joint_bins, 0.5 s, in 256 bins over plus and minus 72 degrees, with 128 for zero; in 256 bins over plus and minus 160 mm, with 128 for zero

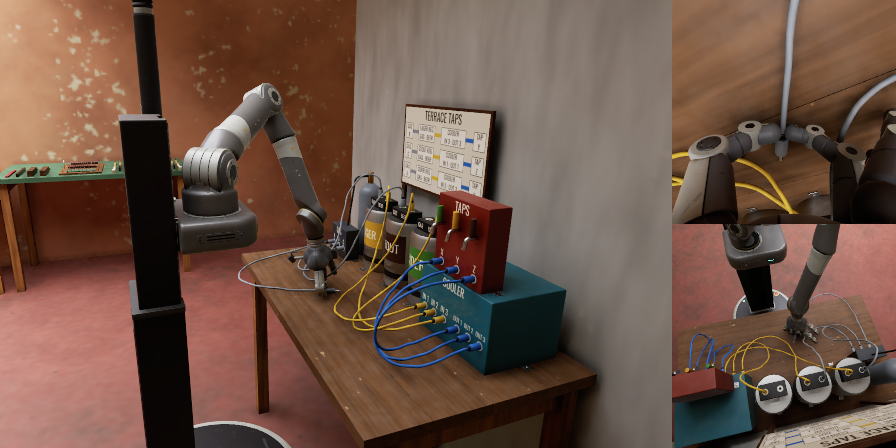R joints -54 60 -29 125 -59 -23 48, 452 162 5, 16 -1 -99, 46 88 7, 3, tips 0 -16 158, 30 125 157, 0 11 161, -30 125 156. Torso joints 849. Base. Camera -150 -1258 696, 40 87 -28, 91 -41 2

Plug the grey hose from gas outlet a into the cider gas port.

130 112 129 134 102 136 142 0 128 136 123 128 119 135 128 115 119 128 120 134 128 128 128 128
